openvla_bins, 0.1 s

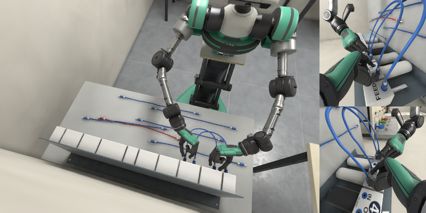R 125 225 790, -16 96 23, 97 20 -16, 7, tips 15 32 123, 16 63 124, 7 44 73, -10 41 65, -22 39 59. L 250 265 762, -37 89 26, 87 43 -24, 16, tips 16 -25 124, 15 -69 125, 7 -43 73, -10 -40 62, -21 -39 58. Base. Camera 1022, -2 -45 -89

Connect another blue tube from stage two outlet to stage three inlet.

129 118 128 124 127 130 39 128 128 128 128 128 128 128 128 128 128 128 128 128 128 128 132 117 128 124 122 120 41 128 128 128 128 128 128 128 128 128 128 128 129 128 128 129 128 128 128
